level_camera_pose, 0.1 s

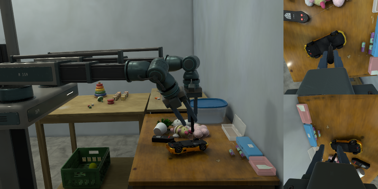R 160 291 885, 47 83 29, -88 42 23, 34. L 198 330 1016, 1 100 0, 100 -1 -9, 14. Camera 1227, -1 20 98, 100 6 0
R540573471547583529412542523034 L549583504501600500600499491014

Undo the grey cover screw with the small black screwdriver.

L549583504500600500593500537000
